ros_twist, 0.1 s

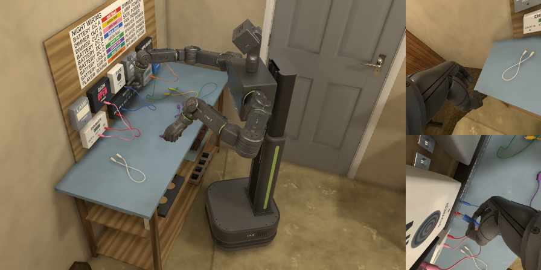R 655 -330 986, 69 55 -46, -29 -38 -88, 0, tips 15 30 90, 16 47 91, 6 38 53, -8 36 47, -18 35 42. L 471 240 1062, 5 -13 -99, -94 -35 0, 12, tips 14 -22 91, 14 -57 91, 5 -36 62, -8 -34 56, -18 -33 50. Base. Camera 601 1479 2120, -16 -75 -64, -98 19 3

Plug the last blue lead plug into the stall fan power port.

right_twist: {linear: {x: 0.037, y: -0.017, z: 0.003}, angular: {x: 0.00, y: 0.00, z: 0.00}}
right_gripper: {position: 0.000}
right_thumb: {thumb_x: 0.000, thumb_y: 0.000, thumb_z: 0.000}
right_index: {index_x: 0.000, index_y: 0.000, index_z: 0.000}
right_middle: {middle_x: 0.000, middle_y: 0.000, middle_z: 0.000}
right_ring: {ring_x: 0.000, ring_y: 0.000, ring_z: 0.000}
right_little: {little_x: 0.000, little_y: 0.000, little_z: 0.000}
left_twist: {linear: {x: 0.000, y: 0.000, z: 0.000}, angular: {x: 0.00, y: 0.00, z: 0.00}}
left_gripper: {position: 0.012}
left_thumb: {thumb_x: 0.000, thumb_y: 0.000, thumb_z: 0.000}
left_index: {index_x: 0.000, index_y: 0.000, index_z: 0.000}
left_middle: {middle_x: 0.000, middle_y: 0.000, middle_z: 0.000}
left_ring: {ring_x: 0.000, ring_y: 0.000, ring_z: 0.000}
left_little: {little_x: 0.000, little_y: 0.000, little_z: 0.000}
cmd_vel: {linear: {x: 0.000, y: 0.000}, angular: {z: 0.00}}
